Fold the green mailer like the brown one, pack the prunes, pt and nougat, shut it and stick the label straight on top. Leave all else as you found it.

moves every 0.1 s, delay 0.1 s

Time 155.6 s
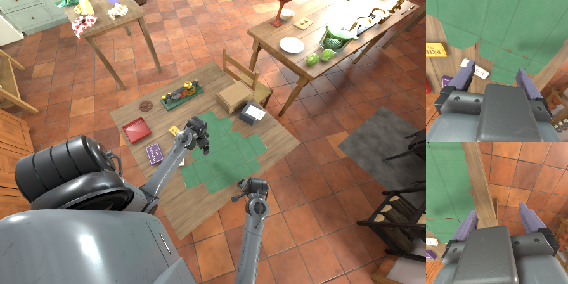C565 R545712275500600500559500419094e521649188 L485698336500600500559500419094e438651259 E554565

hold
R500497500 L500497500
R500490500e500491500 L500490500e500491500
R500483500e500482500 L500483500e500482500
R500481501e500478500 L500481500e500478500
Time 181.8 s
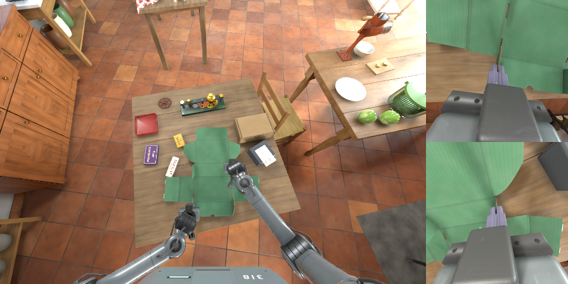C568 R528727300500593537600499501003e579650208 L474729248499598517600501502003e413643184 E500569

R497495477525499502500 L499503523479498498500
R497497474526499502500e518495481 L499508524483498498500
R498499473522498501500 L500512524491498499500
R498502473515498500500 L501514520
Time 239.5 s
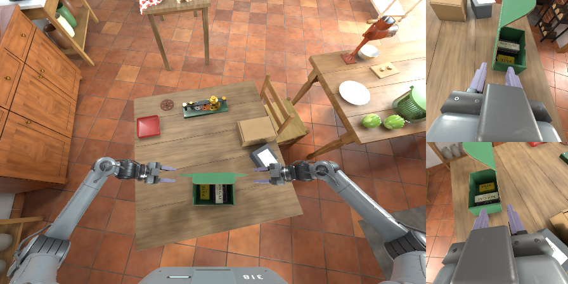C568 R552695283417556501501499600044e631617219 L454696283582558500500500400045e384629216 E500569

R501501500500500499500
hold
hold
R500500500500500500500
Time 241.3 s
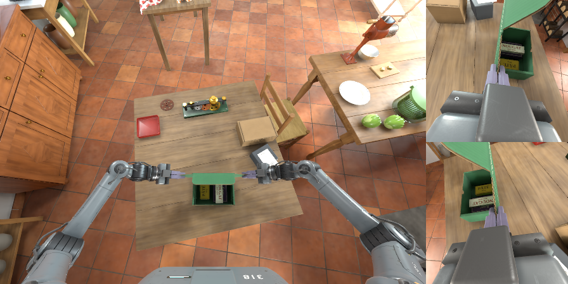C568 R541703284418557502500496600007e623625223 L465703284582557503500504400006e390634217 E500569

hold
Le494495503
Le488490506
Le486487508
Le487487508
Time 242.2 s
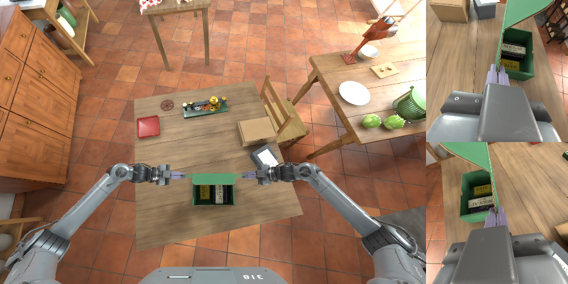C568 R541703283419557509509496600006e625625215 L465703283581557510509504401006e382628213 E500569

R494501486499534501500 L506501486498467499500
R490500485499540501500 L510500485498461499500
R486500485499544501500 L514500486499456499500
R484500487499547501500 L516500487500453499500
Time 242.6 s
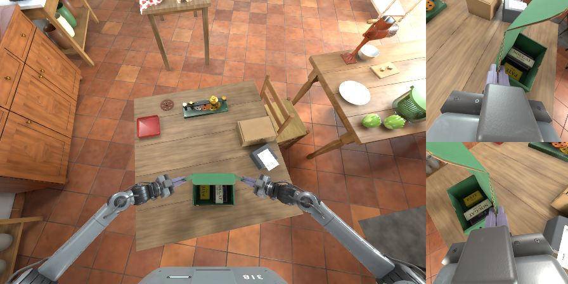C568 R539703278429557542551499586006e624625195 L467703278571557542550501414006e384628191 E500569

R484500489499548501500 L516500489500452500500
R484500492500546500500 L516500492499453500500
R484500494500543499500 L516501495499456500500e601508462
R484500497499538499500e405511477 L515501497499462501500e592504483
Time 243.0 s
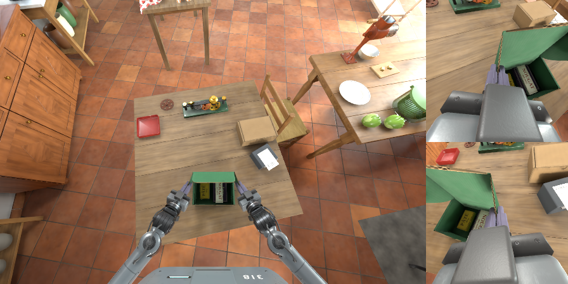C569 R532703273478557579596501527006e584634161 L474703273522557579597499474006e427634158 E500569

R485500499499532500500 L513500499499469501500
R490500500500521499500 L510500500499480501500
R494500500500509499500 L506500500500491501500
R501500500500494500500 L499501500500506500500
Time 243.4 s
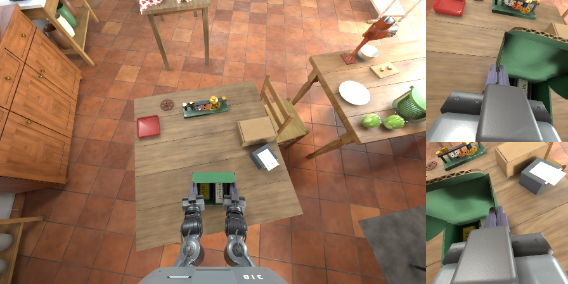C568 R527703273509557582599500488006e561636159 L478703272491557581599500511006e448634157 E500569

R507500500500480500516 L493501500500519500516
R513501502500469500500 L487501501500530500500
R515500504500463501532 L485500503500537500532
R514500507500462501500 L485500506500539500500
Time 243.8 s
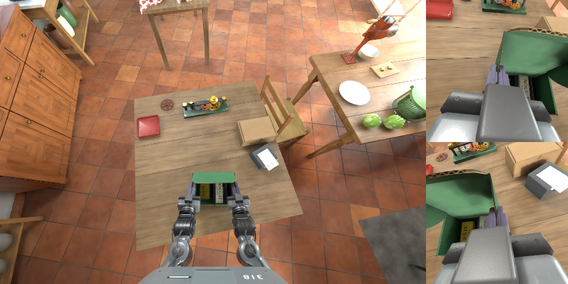C569 R530703273489557581599500513006e580635160 L476703273510557581599500488006e431634158 E500569

R514498507500463500527 L485499507500538500540
R519493500500469500500 L480493500500531500500
R523486491500476500508 L476486491499524500521
R522482483501473497500 L478483482501528504500
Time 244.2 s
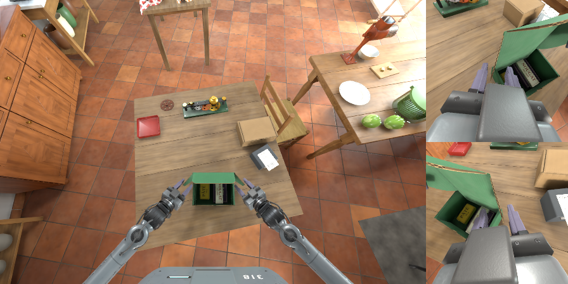C568 R537702274450557565579499561046e614627176 L468702274549557566580501439046e395629172 E500569

R521482483503466492504 L479482483503535508504
R520490502504463491500e530478543 L480489502504536509500e464478548
R519500520504465491500e506505542 L480500520504535509500e483497555
R514507530503466491500e488526545 L486508529503534509500e503517557
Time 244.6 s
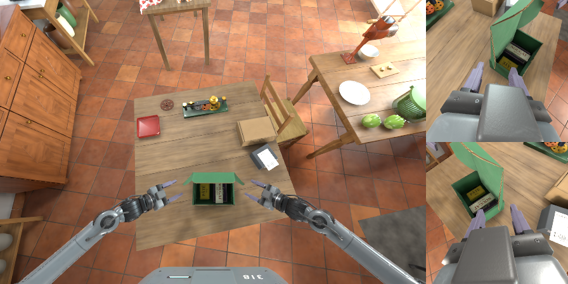C568 R546696269431562538542491590058e633613191 L459696269569562539543509410058e374615188 E500569

R500513532503467491500e472540553 L499514532503533509500e524535558
R487515531503469493500e463541559 L513515530503531508500e536539560
R478512525502476495500e467528555 L521512525502525506500e533528555
R477508519502485496500e479512543 L521508519502516504500
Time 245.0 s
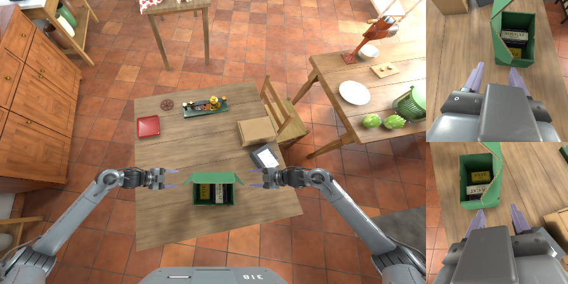C568 R548700282429570507494484599058e623626213 L458701281571570507494516401058e381627213 E500569

R487505508501492497500 L513505508
hold
hold
R499500500 L500500501500500500500
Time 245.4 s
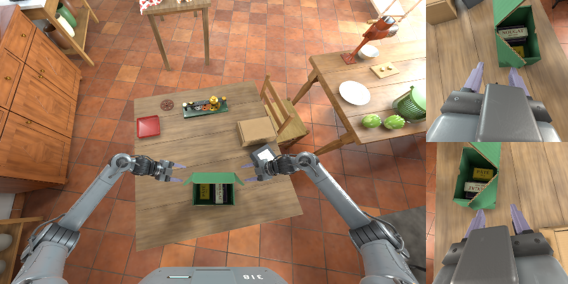C568 R542703286431572497478483596058e618629224 L463703286569572498480517404058e387631223 E500569

hold
hold
R495501495501501501500 L506500495
R489501490 L511500491501501500500
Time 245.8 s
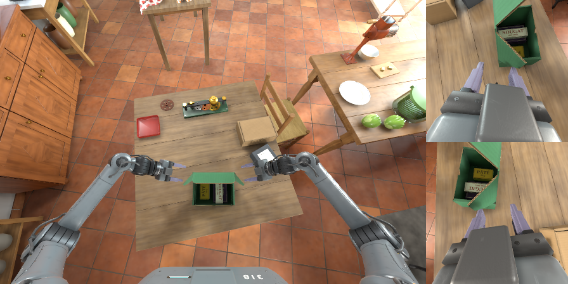C568 R542702286431572498479483596058e618629223 L463703286569572498479517404058e388631223 E500569

R486501487501501500500 L514501487
R485500488 L515500488
R483500490 L517500490
R482500492 L519500492
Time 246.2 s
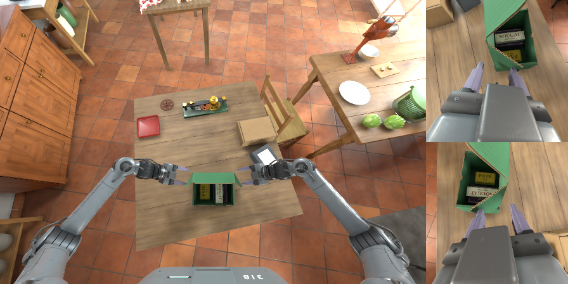C568 R536703281431572500480481596058e617631220 L470703281569572498478518404058e389632220 E500569

R484500495 L516500495
R487500497 L513500497501500500500
R492502494504500500500 L507503494505500500500
R497506489509500500500 L503506489509500499500
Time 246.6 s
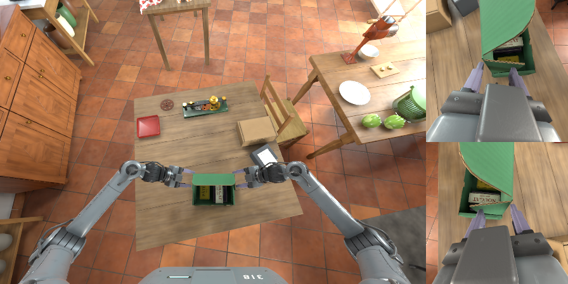C568 R530703279431572499480482596058e615633219 L476703279569573499478519404058e391634220 E500569

R500511482513500500500 L500511482513500499500
R500515481517500501500 L500514481516499500500
R500518481519500501500 L500517481518499500500
R500520481517500500500 L500520481518500500500
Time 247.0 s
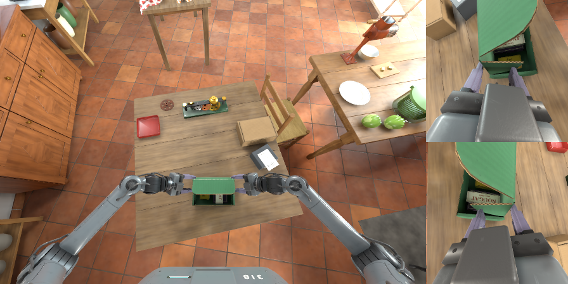C568 R529707273430571513480464591058e618632207 L476707273569571512479536409058e388633207 E500569

R500518480509501499500 L500518480
R500515479501500499500 L500515480501500501500
R500510479496497498500 L500510480495503502500
R500507478492494497500 L500507478491506503500
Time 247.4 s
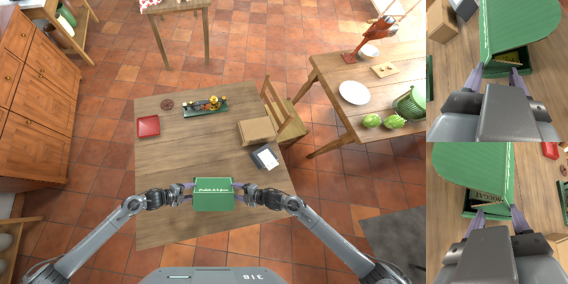C568 R529714265431568523480451585058e618631197 L476714265569569522478549416058e388632196 E500569

R499509482488492496500 L500509482489508504500
R500513487487492496500 L500513487487508504500
R499514491487494498500 L501513492487505502500
R499513494488498500500 L501512494488502500500
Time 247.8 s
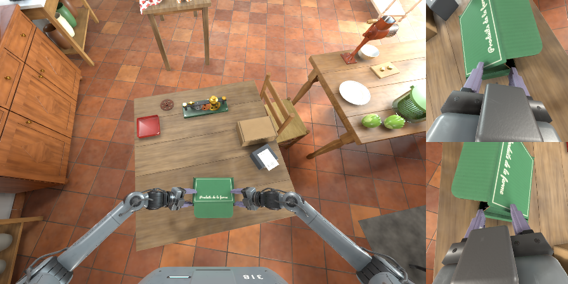C568 R529718257433574505469465588058e617632202 L476718257567574504467535412058e388633202 E500569

hold
R499499500500500500500 L500500500500501500500
R499490503506499500500 L500490503506501501500
R500482507509499500500 L500482507509500500500
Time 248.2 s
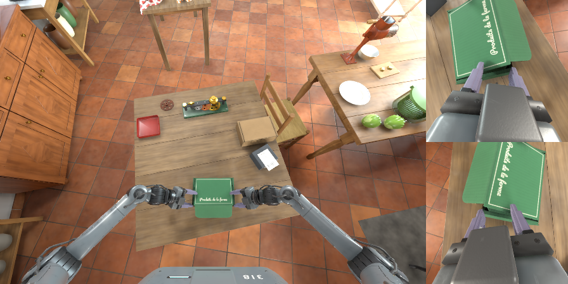C568 R529720256433574498467473590058e616633205 L476721256567575497465527410058e389634205 E500569

R502480510510500500500 L498480510510500500500
R506482512509501500500 L494482513509499500500
R517485514506504501500 L484485514505496498500
R525489514502506503500 L476489513502494497500
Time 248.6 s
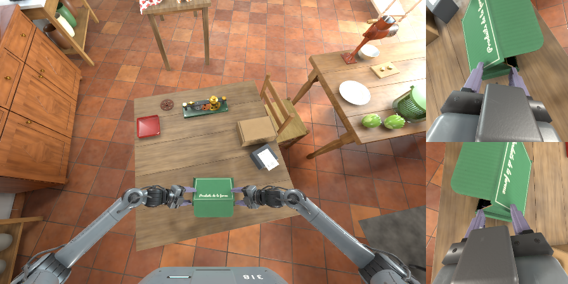C568 R530713260433574507467462586058e620630203 L475713260566575506465538414058e386631203 E500569

R518494508500504502500 L482494508501495498500e492492493
R506498503500502501500 L494498503e499498496
Le501500499
hold
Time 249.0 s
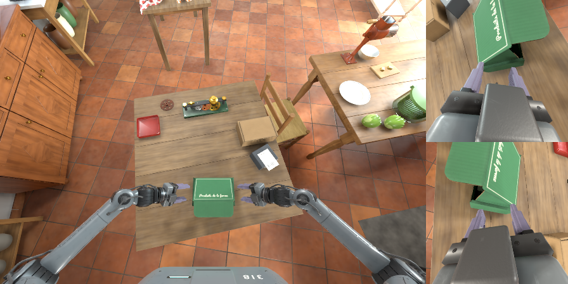C568 R537710264432572513473459587058e624626201 L468710264568572512472541413058e382627200 E500569

L499500500
hold
R500500503496501499491 L501497497499498501505
R500501510489504499500 L503492493497494502500
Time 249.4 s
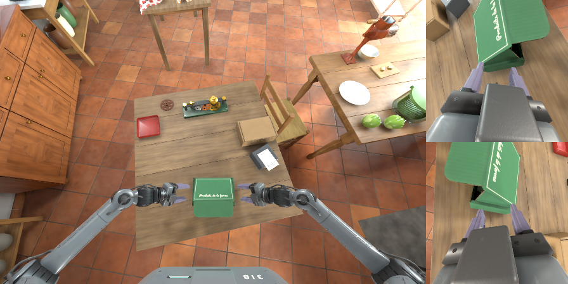C568 R537710264432572512473460588058e624626201 L468710264568573512472540413058e382627200 E500569

R500501518481506498474 L504486488495489505514
R499500524473509497500 L506481483494484507500
R499500528469510497461 L511478481493482507525
R499500529468510497500 L517478481491483507500
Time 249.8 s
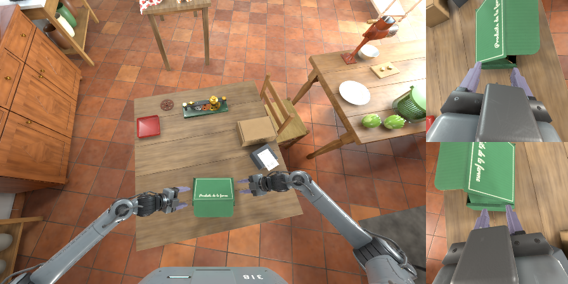C568 R537711272435576496483491598032e619630213 L470703258559579518487532406075e381625194 E500569

R493501531469510497475e469503565 L524482486490488506510
R485505533472509497500e465494571 L531489492491494503500
R476511533478507497500e459489570 L535495496492498501500
R464519529488504498500e454488559 L537502497492500500500
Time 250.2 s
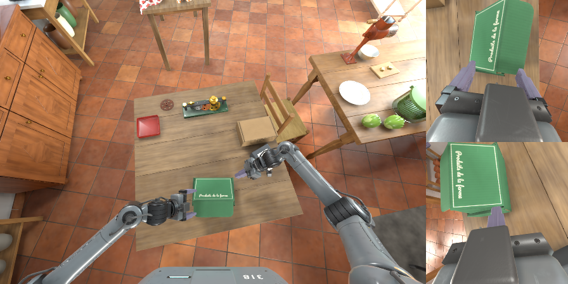C568 R530713287435570471499538593000e600631248 L484697252550585514500516401092e389633193 E500569

R456527522e448493543 L537507497493500500500
R454532510500500499500e444501526 L535511498494500500500
R457532497 L530515499495501500500
R466527486 L522519500496501500500
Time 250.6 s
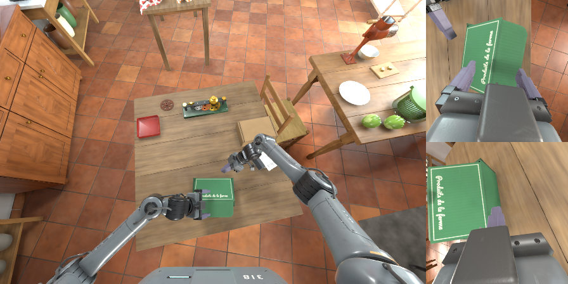C568 R511725292435569469500541591000e577630262 L499701251550586506500507400092e404642199 E500569

R479520483 L514519503
R492511487 L506515506500500500500
R498502495 L501510511502500500500
L500508517503499500500
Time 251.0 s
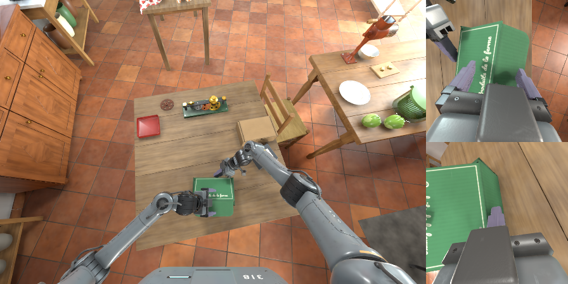C568 R505731287436570469500541591000e573632259 L503708254550586505499506400092e408644202 E500569

L500507519503499500494
R500500499 L500504519504500500500
L499504515505500500488
L499510509505500500500
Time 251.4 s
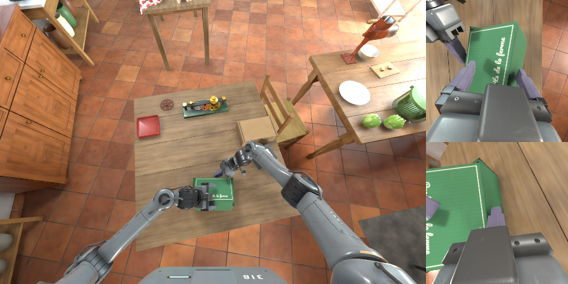C568 R505731288436570470501540592000e573633259 L503710261550586509499511401082e409645204 E500569

L500515504506500500494
L500515500507500500500
L500512498507499500495
L499510497
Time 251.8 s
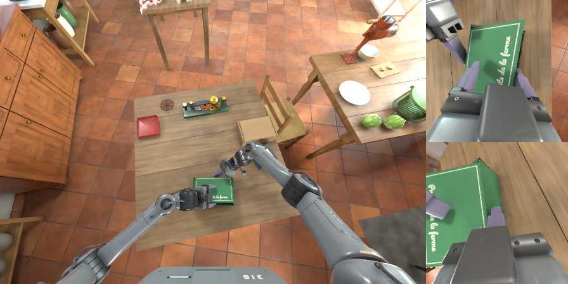C568 R505731288436570470501540592000e573633259 L503716261550585515499518402073e408644203 E500569

L499507497501500500511
L499504495497500500500
L500503493495500500520
L500503493494500500500
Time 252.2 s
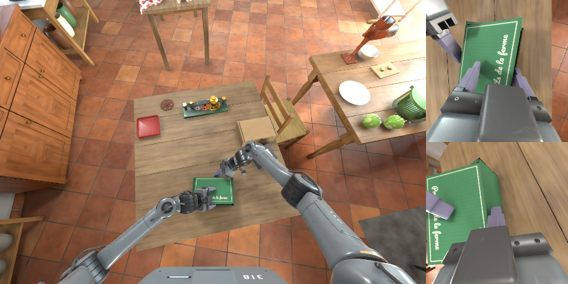C568 R505731288436570470501540592000e573633259 L503718258550585513499515401077e408644201 E500569

L500505493493500500500
L500506495493500500500
L500509495493500500500
L500509496493500500500
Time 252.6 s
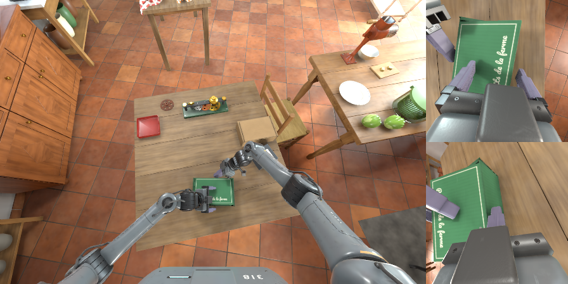C568 R505731287435570469500541591000e573633259 L503720257550586506500507400092e409645203 E500569

L499509497493500500500
L499508498493500500500
L499506499494500501500
hold
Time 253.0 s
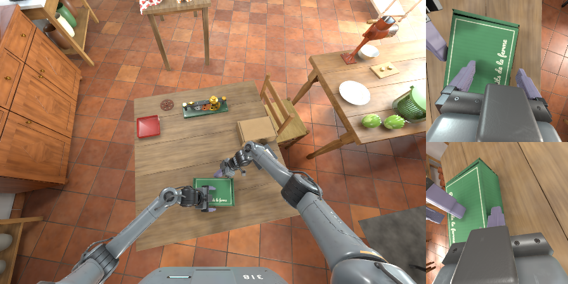C568 R505731287435570469500541591000e573633259 L503723256551586498500498400092e412646206 E500569

hold
hold
R503490504 L499494499
R508478508500500500510 L497484500500500500483e499499497
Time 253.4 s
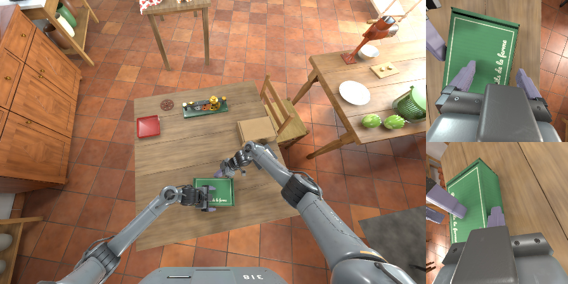C568 R506729288436570469500541591000e575632259 L502722256550587497500497400092e413646207 E500569

R515467513503500499506 L488476505
R522462513507499499515 L476473510500500500460
R531466510514499498500e553499474 L467475515501500500500
R542473505521499496519e559498461 L464479517501500500460
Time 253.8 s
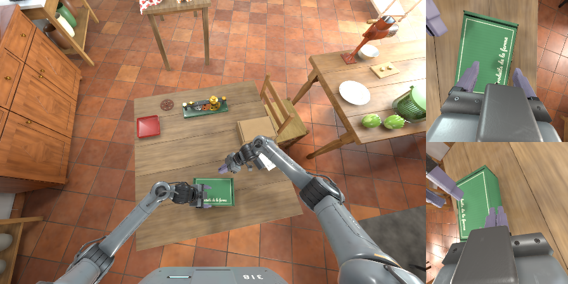C568 R515714293437575477500530595002e594631253 L493711260550586498500498400063e407644207 E500569

R551480500526498495500e563491453 L461481515501500500467
R554484499529498495526 L461481517502500500500
R555492498530498495500 L473486513
R556500497530498495503 L490495505
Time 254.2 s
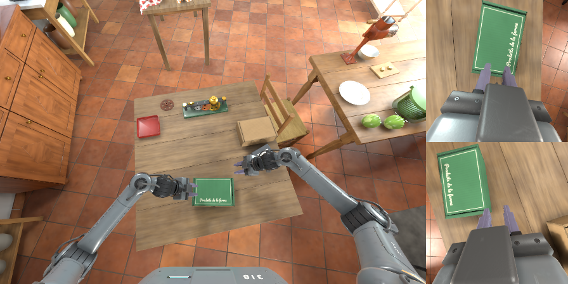C568 R538708293445583509498488599031e620625231 L478703267550587500500500400030e397639210 E500569

R558508497530498494500
R557513496530498494500 L500501499
R555514496530498495500
R556514496531498495504
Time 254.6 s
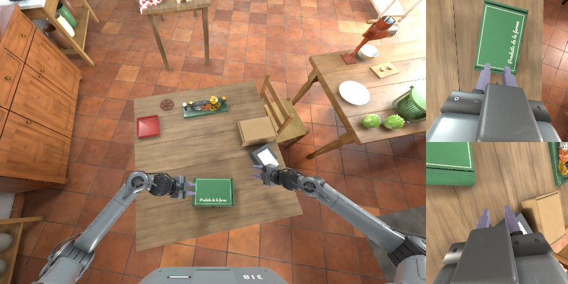C568 R563712291451576543492447584034e633614212 L477703267550587500500500400030e396639210 E500569

R558514496531498494500
R557514496530498494500
R555516497529499495500 L500500500
R551517498528499495500
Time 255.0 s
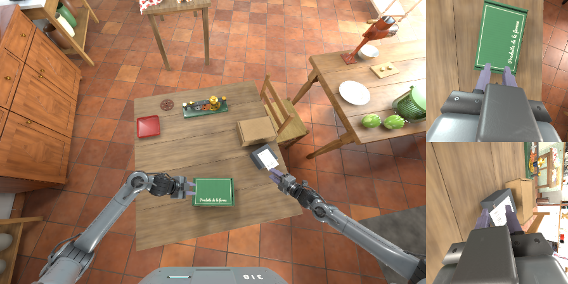C568 R585717290454557568485420558038e634613204 L478703267550586500500500400030e396639210 E500569

R531522504521499496500
R508528512510500498503
R496522514504500499500
hold
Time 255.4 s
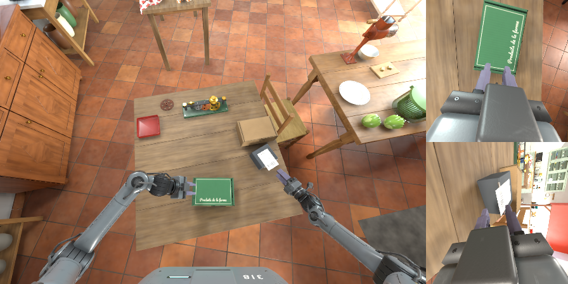C568 R595727294455540580480408535038e622628204 L477703267550587500500500400030e397639210 E500569

hold
hold
hold
hold
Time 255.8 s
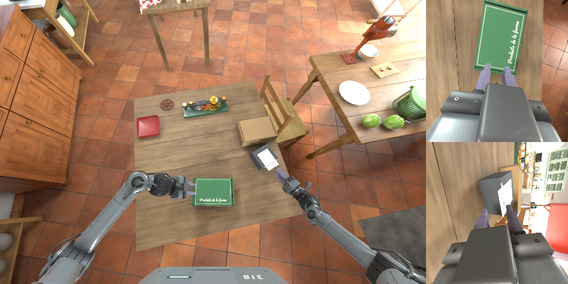C568 R595727294455540580480409535041e622628204 L478703267550587500500500400030e396639210 E500569

hold
R494499511
R488497521499499500494
R487497523
